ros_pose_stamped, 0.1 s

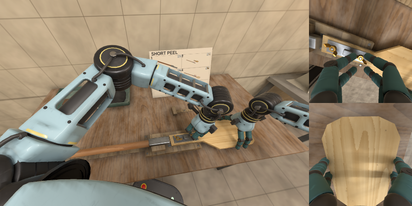R 470 -279 861, 0 0 -100, -91 -42 0, 112, tips 19 -74 125, 19 77 124, -19 78 123, -19 -75 125. L 382 -97 909, 0 0 -100, 70 -71 0, 15, tips 19 16 131, 19 -16 131, -19 -16 131, -19 16 131. Base. Head 17 49. Camera 128 22 1357, 63 20 -75, 30 -96 0
right_pose: {position: {x: 0.4699, y: -0.2795, z: 0.8609}, orientation: {x: 0.844, y: -0.536, z: 0.001, w: 0.001}}
right_gripper: {position: 0.1117}
right_thumb: {thumb_x: 0.0186, thumb_y: -0.0743, thumb_z: 0.1249}
right_index: {index_x: 0.0186, index_y: 0.0774, index_z: 0.1236}
right_middle: {middle_x: -0.0186, middle_y: 0.0775, middle_z: 0.1234}
right_ring: {ring_x: -0.0186, ring_y: -0.0746, ring_z: 0.1245}
left_pose: {position: {x: 0.3816, y: -0.0975, z: 0.9095}, orientation: {x: 0.925, y: 0.381, z: 0.000, w: 0.001}}
left_gripper: {position: 0.0155}
left_thumb: {thumb_x: 0.0187, thumb_y: 0.0157, thumb_z: 0.1308}
left_index: {index_x: 0.0186, index_y: -0.0160, index_z: 0.1309}
left_middle: {middle_x: -0.0186, middle_y: -0.0160, middle_z: 0.1305}
left_ring: {ring_x: -0.0186, ring_y: 0.0161, ring_z: 0.1308}
base: {forward: 0.0000, left: 0.0000, turn_left: 0.000}
head: {pan: 0.301, tilt: 0.852}

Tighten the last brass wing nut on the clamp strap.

right_pose: {position: {x: 0.4698, y: -0.2795, z: 0.8591}, orientation: {x: 0.844, y: -0.536, z: 0.001, w: -0.001}}
right_thumb: {thumb_x: 0.0185, thumb_y: -0.0424, thumb_z: 0.1329}
right_index: {index_x: 0.0196, index_y: 0.0364, index_z: 0.1336}
right_middle: {middle_x: -0.0176, middle_y: 0.0334, middle_z: 0.1335}
right_ring: {ring_x: -0.0176, ring_y: -0.0477, ring_z: 0.1325}
left_pose: {position: {x: 0.3816, y: -0.0977, z: 0.9093}, orientation: {x: 0.739, y: 0.674, z: 0.001, w: -0.002}}
left_gripper: {position: 0.0154}
left_thumb: {thumb_x: 0.0187, thumb_y: 0.0158, thumb_z: 0.1306}
left_index: {index_x: 0.0186, index_y: -0.0163, index_z: 0.1309}
left_middle: {middle_x: -0.0186, middle_y: -0.0156, middle_z: 0.1305}
left_ring: {ring_x: -0.0186, ring_y: 0.0159, ring_z: 0.1308}
base: {forward: 0.0001, left: 0.0000, turn_left: 0.000}
